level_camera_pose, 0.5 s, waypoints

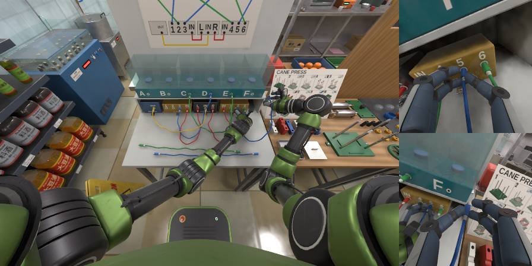R 372 469 558, -3 41 91, 90 -38 20, 8, tips 0 -9 145, 12 20 147, -12 11 145. L 257 628 618, -4 26 97, 91 41 -7, 4, tips 0 7 144, 12 -19 146, -12 -10 144. Base. Head 0 55. Camera 1503, 0 82 58, 100 0 0
R593617390497541591590462520008t500500500i500500500m500500500 L564657404496526597591541493004t500500500i500500500m500500500 B500500500 E500500

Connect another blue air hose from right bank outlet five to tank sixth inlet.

R593617390497541591590462520000t500511495i500499500m500480490 L564656403496525597591541494000t500491496m500520490 B501500501
